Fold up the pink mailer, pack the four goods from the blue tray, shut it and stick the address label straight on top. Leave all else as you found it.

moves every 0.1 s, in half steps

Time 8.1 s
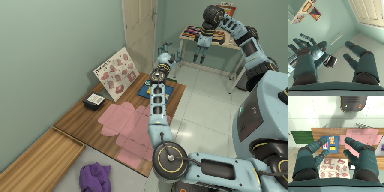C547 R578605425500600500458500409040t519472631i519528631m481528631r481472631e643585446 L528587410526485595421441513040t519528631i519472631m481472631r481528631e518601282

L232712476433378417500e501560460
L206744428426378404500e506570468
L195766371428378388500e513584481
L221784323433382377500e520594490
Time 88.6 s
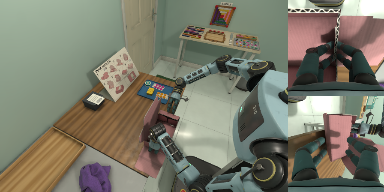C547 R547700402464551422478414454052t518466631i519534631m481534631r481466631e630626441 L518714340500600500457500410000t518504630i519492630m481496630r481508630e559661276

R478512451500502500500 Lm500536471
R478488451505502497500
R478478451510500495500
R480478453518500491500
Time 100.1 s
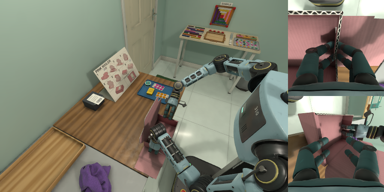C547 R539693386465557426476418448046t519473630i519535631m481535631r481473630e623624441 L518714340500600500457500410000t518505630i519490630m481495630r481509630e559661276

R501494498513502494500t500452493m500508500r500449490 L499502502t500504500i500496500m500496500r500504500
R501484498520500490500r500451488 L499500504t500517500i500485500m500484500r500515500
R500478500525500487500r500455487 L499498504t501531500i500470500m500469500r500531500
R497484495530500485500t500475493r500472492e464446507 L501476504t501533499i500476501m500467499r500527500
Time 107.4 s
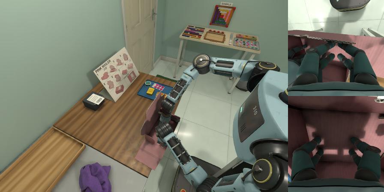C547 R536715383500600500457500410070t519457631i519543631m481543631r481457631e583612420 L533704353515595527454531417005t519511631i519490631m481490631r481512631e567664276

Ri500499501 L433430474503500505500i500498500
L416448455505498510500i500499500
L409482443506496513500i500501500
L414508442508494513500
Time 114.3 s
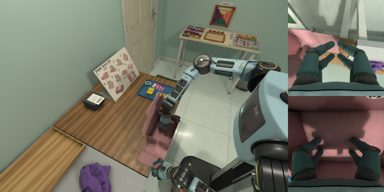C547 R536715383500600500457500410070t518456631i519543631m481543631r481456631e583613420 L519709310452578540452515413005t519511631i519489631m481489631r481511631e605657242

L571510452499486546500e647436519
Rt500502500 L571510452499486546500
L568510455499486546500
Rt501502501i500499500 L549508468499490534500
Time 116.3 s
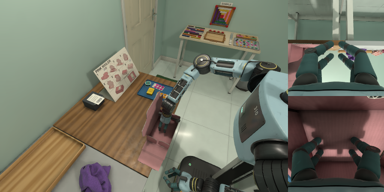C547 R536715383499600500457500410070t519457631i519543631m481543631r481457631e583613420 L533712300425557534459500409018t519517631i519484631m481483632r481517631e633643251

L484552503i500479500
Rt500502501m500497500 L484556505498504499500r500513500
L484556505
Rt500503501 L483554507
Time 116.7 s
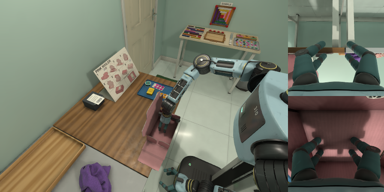C547 R536715383500600500457500410070t519457631i519543631m481543631r481457631e583613420 L530721301426557535457499410051t519534631i519467631m481466631r481533631e629648252

Rr500504500 L481546506i500499500
Ri500498501 L478536510501502498500
Rr500503500 L475522513
L474512515
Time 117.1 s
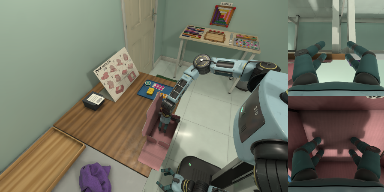C547 R536715383500600500457500410070t519457631i519543631m481543631r481459631e583613420 L527727302426557536457500410051t519534631i519466631m481466631r481534631e624653253

L474504515
Rr500501500 L475502513
Rt500504500 L472500514
L472500514
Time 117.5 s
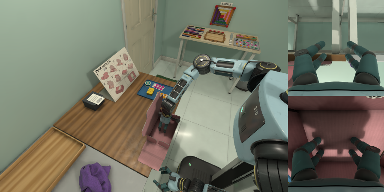C547 R536715383500600500457500410070t519457631i519543631m481543631r481459631e583613420 L522728304426557536456500410051t519534631i519466631m481466631r481534631e620655254

Rr500500501 L472500514
L475496513
L480472508501500496500
Rr500499500 L490444505503500491500
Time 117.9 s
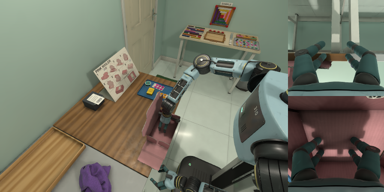C547 R536715383500600500457500410070t519457631i519543631m481542631r481459631e583613420 L519725306427558536457501410051t519534631i519466631m481466631r481534631e617657254

L496428505507502479500e484486440
Rr500498500 L501428509511502466500e465486427
Ri500498500 L504436514516504459500
L506446519520506454500
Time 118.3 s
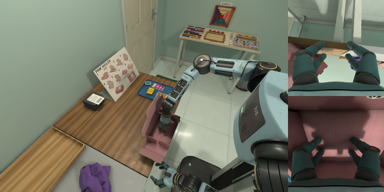C547 R536715383500600500457500410070t519457631i519543631m481542631r481459631e583613420 L519714307438567540457514411051t519534631i519466631m481466631r481534631e613655244

L507454523520508454500
Rr500497500 L504458525520510452500
L504462525520512454500
Rm500499500 L504464525520514454500m500500499
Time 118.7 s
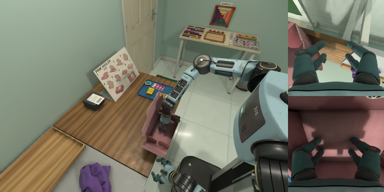C547 R536715382500600500457500410070t519457631i519542631m481542631r481458631e583613420 L521708311459576551459535416052t519534631i519466631m481466631r481534631e601653234

Rr500497501 L506468527521516454500
L505470529520518454500e422496482
Rm500500501 L504470533520518454500m500499500
Rr500497501 L500468538517520455500
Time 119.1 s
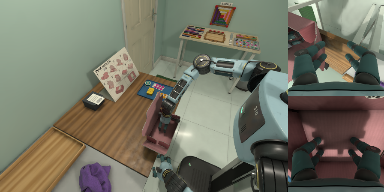C547 R536715382500600500457500410069t519457631i519542631m481542631r481458631e583613420 L522703315484577562463554424052t519534631i519466631m481467630r481534631e588653230

Ri500499501 L492468544511524455500
L484468549506526458500
Rm500501500r500496500 L475466557499528460500m500498500
L468464565493528464500
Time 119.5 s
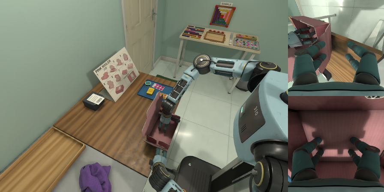C547 R536715382499600500457500410068t519458631i519542631m481542631r481458631e583613420 L520698323511575565467564431051t519534631i519467631m481466631r481534631e573655235

L460464571486526472500m500500501
Ri500500501m500502500 L458468570481522481500
L468476553484514491500i500498500
hold
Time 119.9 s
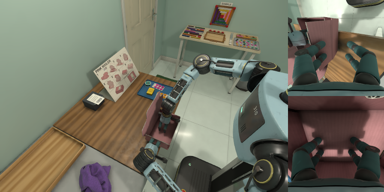C547 R536715382500600500457500410068t519458631i519542631m481542631r481458631e583613420 L514694333527578556466562429051t519534631i519467631m481467631r481534631e555655249

Rm500502500 Lm500499500
Rr500495500
Ri500501500m500502500
Rt500502500 Lm500498499
hold
Li500498501
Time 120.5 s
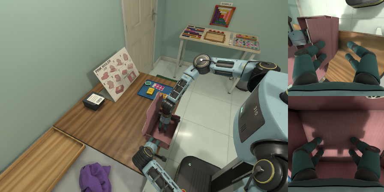C547 R536715382500600500457500410068t519458631i519542631m481543631r481458631e583613420 L514693334527579555465561429051t519534631i519466631m481466631r481534631e554655250

Lm500498500
Rr500494500 L501500503
Rm500501500 Lm500500501
Rt499501500m500501500
Rm500501500 Li500499500
Rm500501500
Ri500502500m500501500
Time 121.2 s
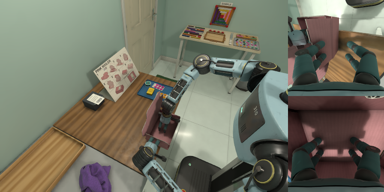C547 R536715382500600500457500410068t518458631i519542631m481543631r481457631e583613420 L514693334527579555465562429052t519534631i519466632m481466631r481534631e554655250

Rt500501501 L508496513491500503500i500499499
L516488533478500510500
Ri500503501r500494500 L527484553468500515500
L531486565462500519500
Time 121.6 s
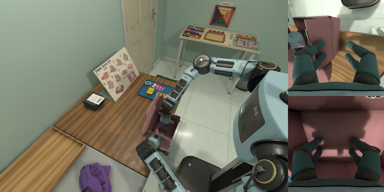C547 R536715382500600500457500410068t518458631i519543631m481543631r481453631e583613420 L516692339523586546463551422052t519534631i519465631m481466631r481534631e552655254

Rm500500501r500502500 L532496568462500519500
Rt500500501r500504500 L531510565467500516500
Rt501499500r500505500 L528528556475500513500m500499499
Rr500503500 L525546546482500509500
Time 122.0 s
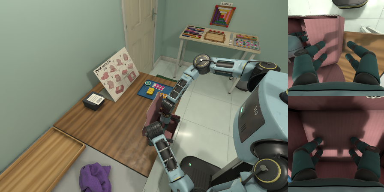C547 R536715382500600500457500410068t518458631i519543631m481543631r481456631e583613420 L521694348515595529459533415051t519534631i519467630m481468631r481534631e548655265

L518554535482500511500i500498501m500497500
L511552523472500514500m500496500
Rt500498501m500499500r500502500 L506548515462500519500
L505546510457500522500m500497501
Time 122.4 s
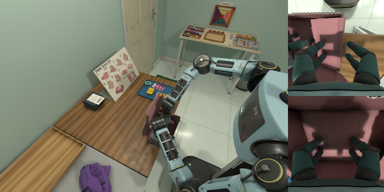C547 R536715382500600500458500409068t518458631i519543631m481543631r481456631e583613420 L523703352507599513457515411053t519534631i519465631m481465630r481534631e547655272

L505538510462500519500
hold
Rt501497500i500503500 L503510503489500507500
L500504500m500501500
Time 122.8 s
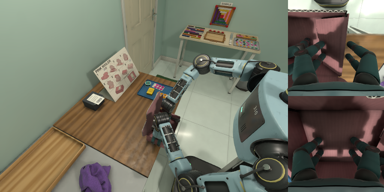C547 R536715382500600500458500409068t519458631i519543631m481543631r481457631e583613420 L523706352500600500457500410053t519534631i519465631m481464631r481534631e547654280

hold
Rm500499500r500500501
Lt500495500m500499500r500495500
Rt500496500i500503500 L501506498m500499500
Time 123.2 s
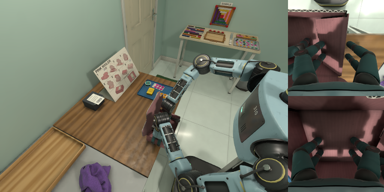C547 R536715382500600500458500409068t519458631i519543631m481543631r481457631e583613420 L523706352500600500457500410050t519531631i519465631m481464631r481532631e547654280

L499510496t500495500m500499500r500495500
L497514495501500498500t500495500m500501500r500495500
L498516493t500495500m500501500r500495500
L498516493503500499500t500495500r500495500
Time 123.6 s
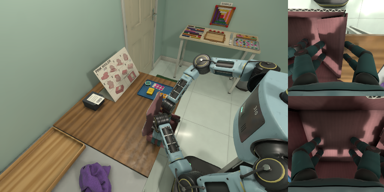C547 R536715382499600500458500409071t519456631i519543631m481543631r481457631e583613420 L523708351500600500457501410044t519525631i519465631m481464631r481526631e547654279

Rt500499501 L498516493503500499500t500495500r500495500
L496514492t500495500r500495500
L496514492503500499500t500495500r500495500
Ri500503500m500498500r500499500 L496514492t500495500r500495500
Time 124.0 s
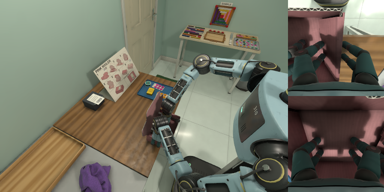C547 R536715382500600500458500409071t519456632i519543631m481543631r481457631e583613420 L522710350501600502457502410039t519519631i519464631m481464631r481521631e547654278

L496514492503500499500t500495500r500495500
Rt501500500 L496512492508500496500t500495500r500495500
L496508492515500492500t500495500r500495500
Rt500501500 L497502495522500490500t500495500r500495500
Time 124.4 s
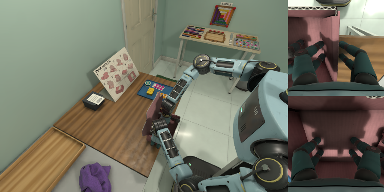C547 R536715382500600500458500409071t519456631i519543631m481543631r481457631e583613420 L522711349503600507457508410034t519513631i519464631m481464631r481515631e548655275

Ri500504501 L496500492525500487500t500499500r500495500
Rt500501500 L497496495528500486500t500501500i500500499m500501500r500495500
Rr500499500 L496496494528500486500m500501500r500497500
Rt500501500m500498501 L497496495525500487500t500488495i500518497m500518497r500485493
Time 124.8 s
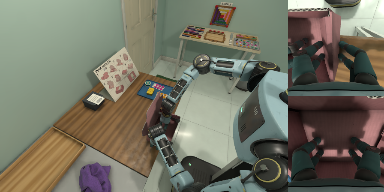C547 R536715383500600500458500409071t519456631i519543631m481543631r481458631e583613420 L521711349511597522458525413035t519513631i519462631m481462631r481512632e549656269

L497496495523500489500t500478488i500535490m500536490r500470481
Rt500501500i500503500 L499496497518500491500t500472483i500545482m500546481r500461470
L499492502t500477485i500533486m500534485r500465473
Rt500502500 L501492503507500498500m500532486
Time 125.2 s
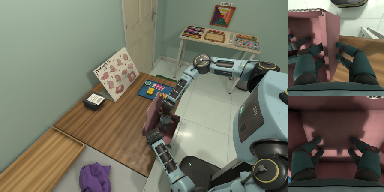C547 R536715382499600499457499409071t519456631i519543631m481542631r481457631e583613420 L521711348515594530459534415013t519506628i519477629m481477629r481506629e550656265

Lt500478487r500467474
Rt500503500 Lt500479487i500528487
Rm500500501 L503492505i500525489m500525488
Rm500501500 Lt500478487i500526487m500526487r500467475
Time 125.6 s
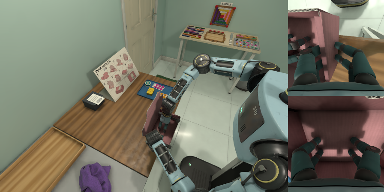C547 R536715383499600499457499410070t519456631i519543631m481541631r481457631e584612421 L521711348515594531459534415004t519503627i519483628m481483628r481503628e551656265

Rt500504501
Lm500527486
L504496508491500503500t500479487
Rm500502501 L505498510475500511500
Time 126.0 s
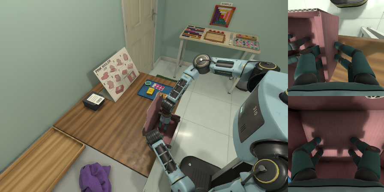C547 R536715383500600500457500410070t519456631i519543631m481542631r481457631e583612421 L521711347514595528459532415004t519501628i519482629m481482629r481501628e550656265

Rr500500501 L506500513465500518500
L506500513457500522500
L508504513456500523500
Rt500505500m500503500 L508504513455500523500
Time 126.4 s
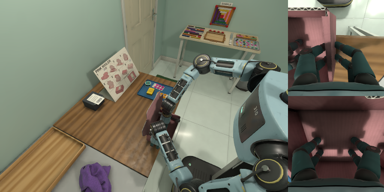C547 R536715383499600500457500410071t519456631i519544631m481542631r481457631e583613420 L521711348503600506457506410003t519502628i519483628m481483628r481502629e547655273

L506506513460500520500
L506508513467500516500
Ri500502500m500503500 L505508510477500511500t500478485i500527486m500528485r500467472
hold
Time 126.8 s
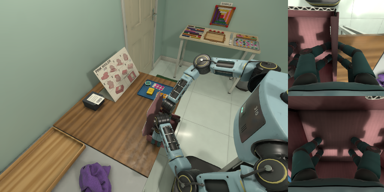C547 R536715383499600500457500410070t519458631i519544631m481542631r481457631e583613420 L521711348494599488457487411003t519503629i519484627m481484627r481503629e546653282

Ri500501500
Rm500503500
Rt499503501m500504500
hold
Rt499502501i500500501 Lt500484491i500518493m500518493r500476484
Lt500496498i500504499m500504499r500494497
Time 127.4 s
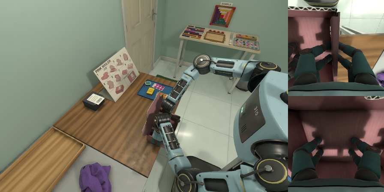C547 R536715383500600501457500410070t518458631i519544631m481542631r481457632e583613420 L521711348494599487457486411003t519504629i519484627m481484627r481504630e546653283

Rr500500499 Lt500501500i500498500m500498500r500501500
Rt500502500 L503510505t500503499i500496500m500496500r500503499
Lt500508499i500492501m500492501r500508499
Ri500499500 Lt500519500i500484503m500484503r500520500
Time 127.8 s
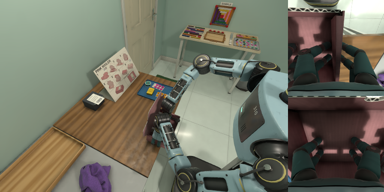C547 R536715383500600500457500410070t518458631i519544631m481545631r481457631e583613420 L521712349494599487457486411016t519511629i519479627m481479627r481511630e546653283

Lt500522501i500487503m500487503r500522500
Rt500501501m500500501r500499501 Lt500512502i500494503m500494503r500513501
Ri500498501 Lt500502501i500501502m500501502r500504501
Rt500500501 Li500505502m500505501
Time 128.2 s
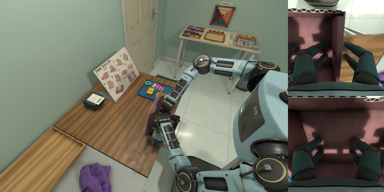C547 R536715383500600500457500410070t518458631i519544631m481544631r481457631e583613420 L521712349494599487457486411039t519526631i519471631m481471631r481527631e546653283

Ri500498500 L500486500505500497500
Ri500498500m500499500 L500448500518500491500i500503500r500499500
R504518501 L500414500533500484500
Ri500498500 L500408500546500475500e502508437
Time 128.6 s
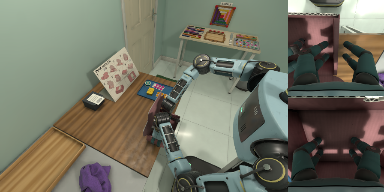C547 R536715383500600500457500410070t518458631i519544631m481544631r481457631e583613420 L522703349499600498457498410035t519525631i519475631m481474631r481526631e546653279

Ri500497500r500501500 L499422502556500472500
L501446504558500471500
Rt501500500 L503462505558500471500
L502474507558500471500
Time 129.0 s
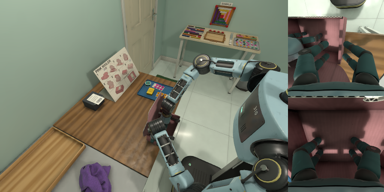C547 R536715382500600500457500410070t518457631i519543631m481544631r481456631e583613420 L522694350515594530459533415035t519525631i519475631m481474631r481526631e548655269

Rm500499501 L502478507560500471500
Rr500502500 L502482507560500471500
L502488507560500471500
Rm500499500 L502502507560500471500
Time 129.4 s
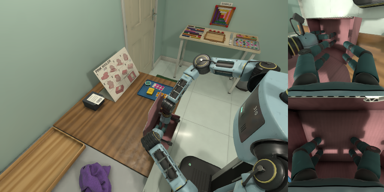C547 R536715382500600500457500410070t519457631i519543631m481543631r481456631e583613420 L523691352529575559467566432035t519525631i519475631m481474631r481526631e554658262

L501516504555498474500
L499526502538498481500
Ri500497501m500498500r500503500 L500530500520498490500
L500532500
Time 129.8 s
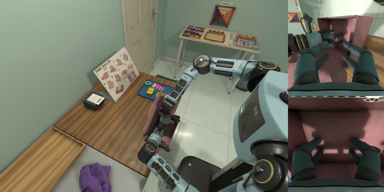C547 R536715382500600500457500410070t519457631i519543631m481543631r481456631e583613420 L523694353536558573475582448032t519523630i519475631m481474631r481523631e559660260

Rt500501500 L501532498
L502528501500500500500t500504501
L503516503497500501500t500508502r500508502
Rm500498501r500503500 L504494508492500504500t500512503r500512503
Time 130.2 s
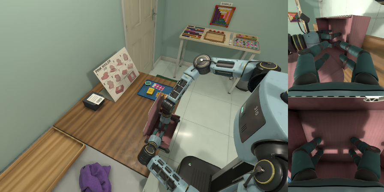C547 R536715382500600500457500410070t519457631i519543631m481543631r481457631e583613420 L523696352535558574475582448026t519517629i519475631m481474631r481517629e559660260

L505474510485500506500t500514504r500514503
L507456511482500509500t500514503r500514503
L505452510482500509500t500511502r500511502
L504462506t500501500r500501500
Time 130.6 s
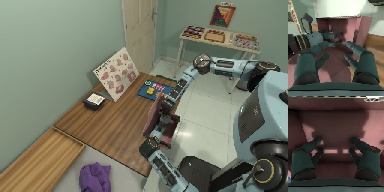C547 R536715383499600499457499410070t519457631i519543631m481543631r481457631e583613420 L524689354532566568471575441041t519532632i519475631m481474631r481531632e557659260

Lt500495499r500496499
Rt500501501r500503501 Lt500494499r500495499
Rm500498500 Lr500496499
L499500502
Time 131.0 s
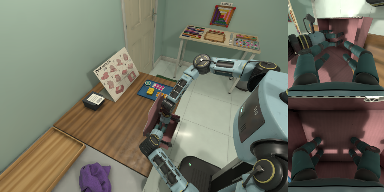C547 R536715382500600500457500410070t519457631i519543631m481543631r481457631e583613420 L524688354532567567471574440035t519526631i519475631m481474631r481526631e556659260

hold
R501504503i500497500 L494486485492500504500
R499486502501500504500 L485468463485500508500
R489478501505502510500 L475464437473500512500e476480471
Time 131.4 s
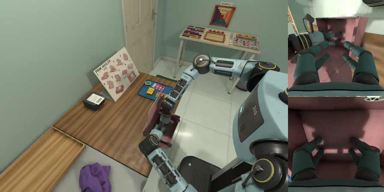C547 R535714383499600500457500410067t519458632i519541631m481542631r481459631e583612420 L522685351530571564469570436035t519526631i519475631m481474631r481526631e555658259

R482478498507502517500i500499500m500499500r500501500 L469474416465500516500
R476486496510500520500t500499500i500501500m500501500r500499500 L466488400460500518500
R474494496510500520500i500502500r500498500 L461498394458500520500
R472498497510500520500e496508492 L459500394458500520500
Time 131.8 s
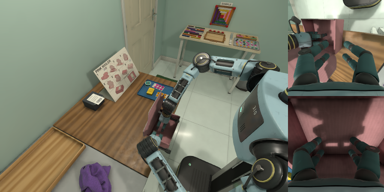C547 R531712382489599506457500410068t519457632i519542631m481542631r481458632e583610420 L516683334522586547463552423035t519526631i519475631m481474631r481526631e551654251

R469500498510500522500e498516493 L459502396458502520500
R468500502507500517500 L470502418465502516500
R465500510504500512500 L483500450
R458500520503500509500
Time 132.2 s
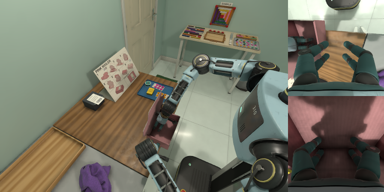C547 R525712383480598509457500410069t519457632i519542631m481542631r481458632e582612419 L511684322515594531459535416035t519526631i519475631m481474631r481526631e548649245

R445502526505500510500
R434502533506500513500
R429502536508500515500
R429502537507500517500
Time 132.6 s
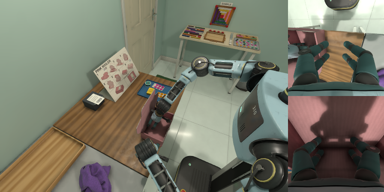C547 R514712388474596512457500410069t519457632i519542631m481542631r481458632e581614416 L510684321515594530459534415035t519526631i519475631m481474631r481526631e548649245

R429502536507500517500e485514470
R429502536507500517500
R429502536507500517500
R431502536508500515500
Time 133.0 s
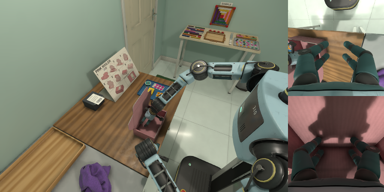C547 R502713394466593516457500410069t519457631i519542631m481542631r481458632e578617411 L511684321515594530459534415035t519526631i519475631m481474631r481526631e548649245

R434502535508500515500
R441502531
R454502525
R469504517t500501500
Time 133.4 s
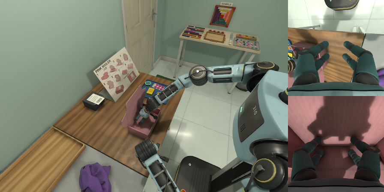C547 R492712399462590518457500410070t519457631i519543631m481543631r481457632e577621405 L511684321515594530459534415035t519526631i519475631m481474631r481526631e548649245

hold
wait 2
Rt500501500
Rt500501499r500499499
hold
